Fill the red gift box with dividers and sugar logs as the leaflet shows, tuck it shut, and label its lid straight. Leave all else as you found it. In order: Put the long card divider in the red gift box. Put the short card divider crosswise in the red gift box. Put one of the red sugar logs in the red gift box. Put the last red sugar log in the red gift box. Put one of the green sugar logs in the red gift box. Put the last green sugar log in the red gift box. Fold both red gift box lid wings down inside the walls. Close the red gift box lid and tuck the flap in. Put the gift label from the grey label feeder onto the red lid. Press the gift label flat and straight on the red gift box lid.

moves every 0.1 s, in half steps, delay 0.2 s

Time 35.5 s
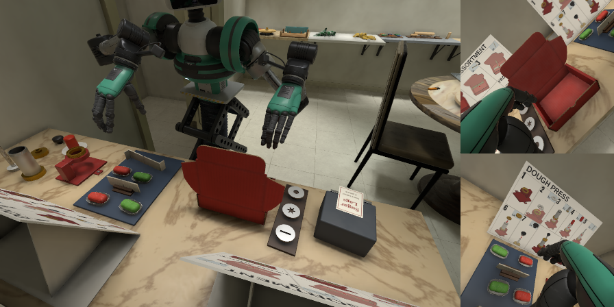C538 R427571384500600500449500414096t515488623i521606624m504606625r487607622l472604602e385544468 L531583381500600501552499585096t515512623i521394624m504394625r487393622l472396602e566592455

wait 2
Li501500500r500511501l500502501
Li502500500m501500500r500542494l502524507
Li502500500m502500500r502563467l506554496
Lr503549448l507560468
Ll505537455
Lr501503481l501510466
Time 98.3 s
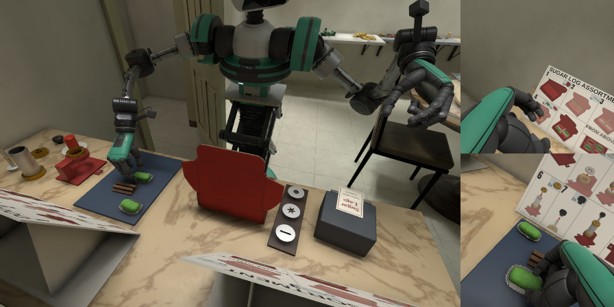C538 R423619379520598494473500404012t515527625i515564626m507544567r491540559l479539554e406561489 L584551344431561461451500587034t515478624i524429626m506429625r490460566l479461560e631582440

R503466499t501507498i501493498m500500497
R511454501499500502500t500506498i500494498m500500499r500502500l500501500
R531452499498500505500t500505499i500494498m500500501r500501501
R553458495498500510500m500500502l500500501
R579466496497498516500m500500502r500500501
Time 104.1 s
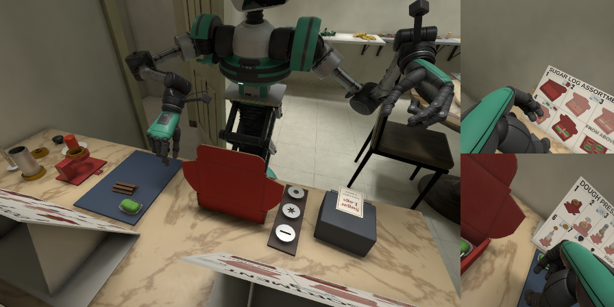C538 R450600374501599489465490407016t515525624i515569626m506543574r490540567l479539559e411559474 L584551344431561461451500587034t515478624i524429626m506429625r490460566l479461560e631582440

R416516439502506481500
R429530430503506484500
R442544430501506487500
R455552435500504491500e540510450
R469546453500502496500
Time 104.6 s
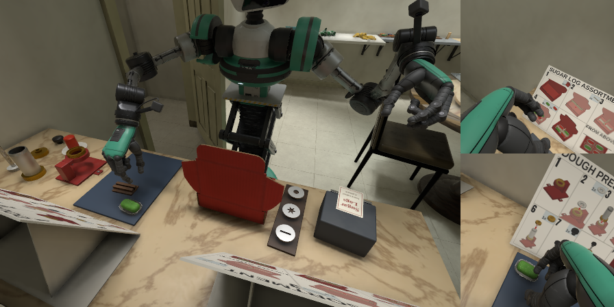C538 R429605357517598491459499409016t515525624i515569626m506543574r490540567l479539559e416561468 L584551344431562461451500587034t515478624i524429626m506429625r490460566l479461560e631582440

R483532470
R494518489
R500506496
hold
hold
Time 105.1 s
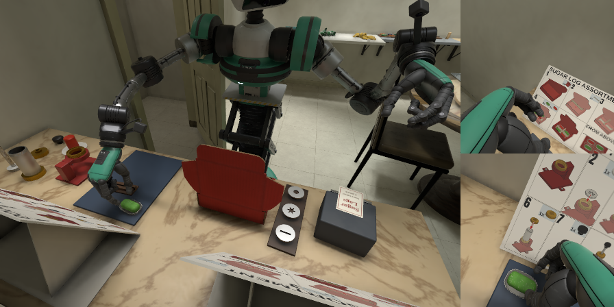C538 R425613350519598491458500409016t515525624i515569626m506543574r490540567l479539559e421562462 L584551344431562461451500587034t515478624i524429626m506429625r490460566l479461560e631582440

R501512503
R500524504500502500500
R501528503
R502520501
R502512501
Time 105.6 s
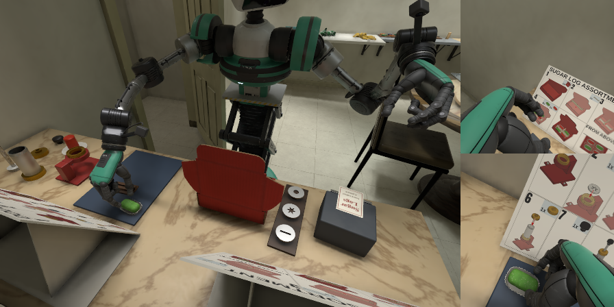C538 R425617351519598491457500410016t515525624i515569626m506543574r490540567l479539559e422564462 L584551344431562461451500587034t515478624i524429626m506429625r490460566l479461560e631582440

hold
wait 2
R500502500
R500506500
R500508500
R500508500
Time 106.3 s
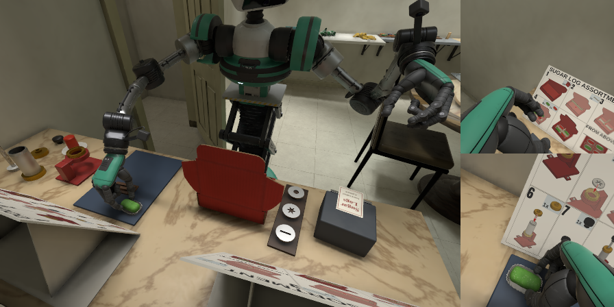C538 R425619351519598491458500409016t515525624i515569626m506543574r490540567l479539559e422565462 L584551344431562461451500587034t515478624i524429626m506429625r490460566l479461560e631582440

R500500500
Ri499501500
hold
hold
hold
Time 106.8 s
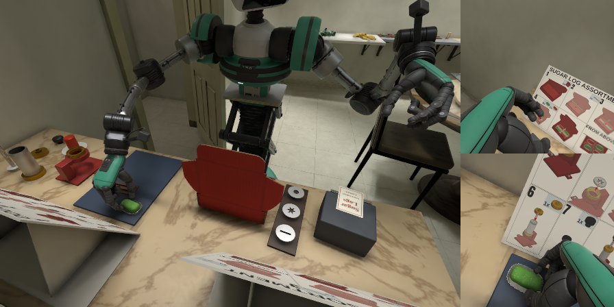C538 R425619350519598491458500409016t515525624i515568626m506543574r490540567l479539559e422565462 L584551344431562461451500587034t515478624i524429626m506429625r490460566l479461560e631582440

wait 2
Rt500503500i500497500
Rt500505500i500495500
Ri500494500
Rt500505500i501494500
Rt500503499i500495499r500500499
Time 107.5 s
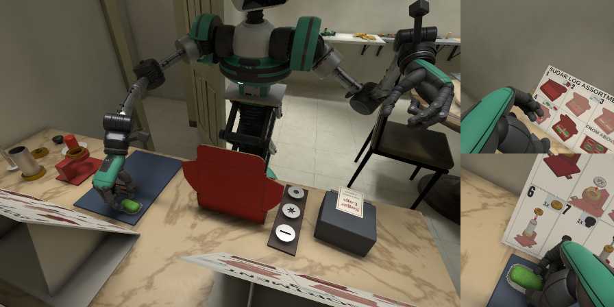C538 R425619350519598491458500409012t515528625i515566626m506543574r490540567l479539559e422565462 L584551344431561461451500587034t515478624i524429626m506429625r490460566l479461560e631582440

Rt500507498i501491497m500500498r500500497l500501498
Rt501512497i502487496m500500497l501500497
Rt501512497i502488496m500500497r500500497l501501497
Rt501511497i502489497m500500497r500500497l501501497
Rt501507498i501493498m500500497
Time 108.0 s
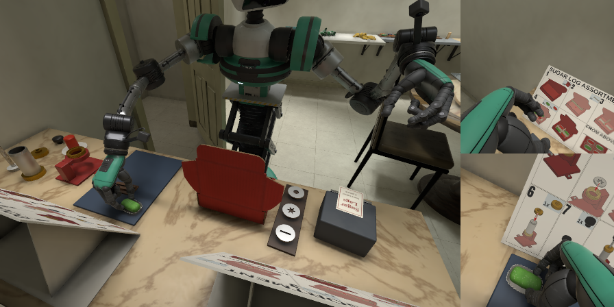C538 R425619350519598491457500409011t515528625i515565626m506543571r491540563l479539557e422565462 L584551344431562461451500587034t515478624i524429626m506429625r490460566l479461560e631582440

Rt500505499i500495499m500500497r499500497l500500498
Rm500500497l500501498
Rr500501498
hold
R499492502
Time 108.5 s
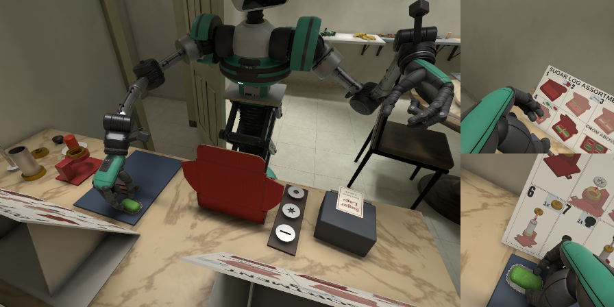C538 R425619350519598491458500409012t515527625i515565626m507544567r490541559l479541553e422565462 L584551344431561461451500587034t515478624i524429626m506429625r490460566l479461560e631582440

R499480502
R503462503
R508448510
R519442531502498505500
R535442549505498509500t500506498i501494498l500500501
R549450566507498510500t500507498i501493498
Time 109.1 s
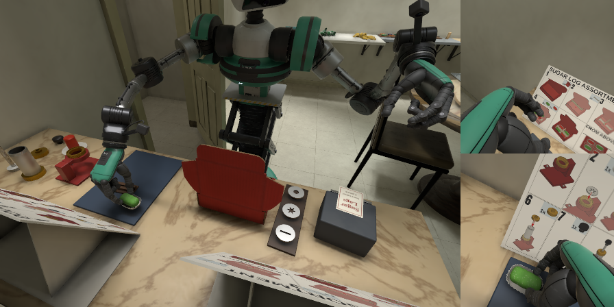C538 R426611352518598491458500409012t515528625i515565626m507544567r490541559l479541553e419562465 L584551344431562461451500587034t515478624i524429626m506429625r490460566l479461560e631582440

R563458575506496511500t501508498i502491497m500501499r499501499l500500499e467478538
R575472572506496511500t501510498i502490497m500501498r499501498e479484526
R586486561508496512500t501511498i502489497m500501497l500501498e494494508
R598498551508496512500t501512497i501488497r500501498e508502488
R606506542508496512500e518504471
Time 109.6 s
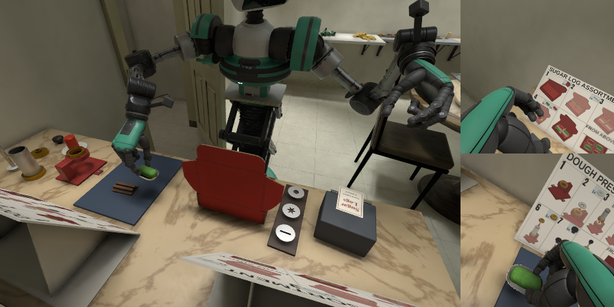C538 R441600370508600495460499408012t515527624i516565625m507545565r490542558l478541552e412558473 L584551344431561461451500587034t515478624i524429626m506429625r490460566l479461560e631582440

R610506528508498512500m500500499l500500499e533504451
R613504512507498514500e549504437
R614502497507496514500e565500426
R614502486507496514500e577498423
R614502477508496512500e590496424
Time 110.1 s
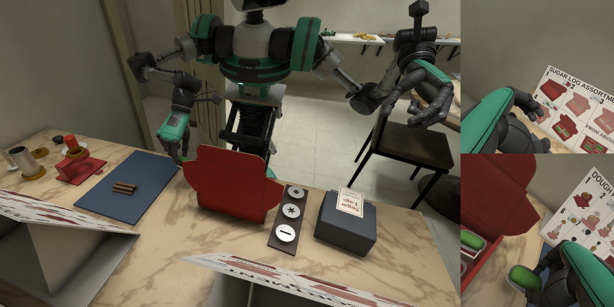C538 R468601377496600500462499407012t515528624i515565626m507545563r490543556l478542551e422559460 L584551344431562461451500587034t515478624i524429626m506429625r490460566l479461560e631582440

R612504472505496513500t500508498i501491497e599494429
R610506467505496513500t500505499i501494498m500500501l501500501e606492436
R609506464505498513500t500506498i501493498m500500502r500500501e615492445
R604506464505498513500t500507498i501492498l501499501e617478455
R596506467504496511500t501509498i502491498e612468466
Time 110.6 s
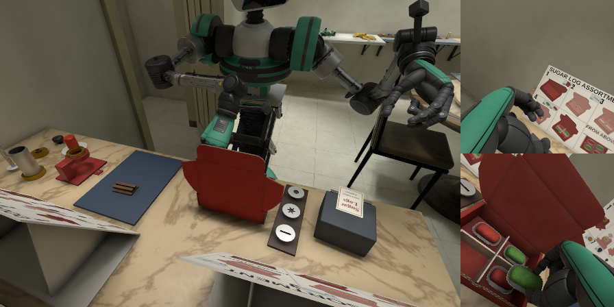C538 R497602371484598506465500406012t515528624i515566625m507545563r490543556l478542551e449557442 L584551344432562461451500587034t515478624i524429626m506429625r490460566l479461560e631582440

R573502474501498507500t501510498i502489498m500500499r500500499e590476482
R548500482500498504500t501511497i502488497l500501499
R521502492t501511497
Rt501510498i501489497
Rt500506499i500493498
